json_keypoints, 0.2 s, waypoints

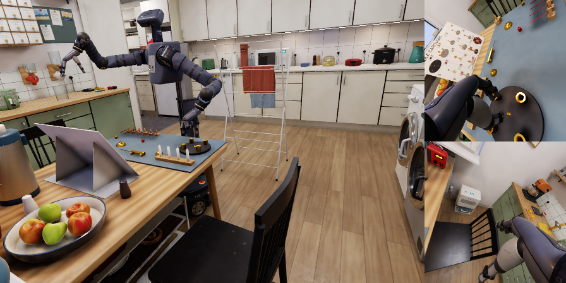R 608 -59 1187, 0 0 -100, 100 0 0, 96, tips 15 -12 123, 21 106 124, 4 106 125, -13 107 122, -28 104 102. L 167 612 851, 2 10 -99, -93 36 2, 31, tips 14 -24 124, 23 -70 126, 6 -70 125, -10 -40 62, -22 -40 56. Base. Camera 719 1753 1270, -48 -80 -35, -84 53 -7
{"right": {"points": [607.7, -58.5, 1306.7, 549.5, -58.6, 1186.8, 665.5, -58.6, 1186.6], "thumb": [14.9, -12.1, 123.1], "index": [21.1, 105.6, 124.2], "middle": [4.0, 106.3, 125.3], "ring": [-12.5, 106.7, 121.6], "little": [-28.2, 104.4, 102.2]}, "left": {"points": [164.8, 599.6, 969.9, 143.6, 620.9, 851.0, 191.3, 602.5, 850.2], "thumb": [13.9, -24.0, 123.9], "index": [23.5, -70.2, 125.5], "middle": [5.9, -70.1, 125.0], "ring": [-10.1, -40.4, 62.0], "little": [-22.1, -39.9, 56.1]}, "base": [0.0, 0.0, 0.000]}

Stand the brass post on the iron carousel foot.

{"right": {"points": [607.2, -58.4, 1307.2, 549.1, -58.4, 1187.2, 665.1, -58.5, 1187.1]}, "left": {"points": [212.8, 568.5, 970.7, 191.9, 594.5, 852.7, 240.9, 584.0, 852.4], "thumb": [14.8, -24.6, 124.9], "index": [23.4, -70.2, 125.6], "middle": [5.9, -69.9, 125.0], "ring": [-10.1, -40.4, 63.7], "little": [-21.7, -39.7, 57.9]}}
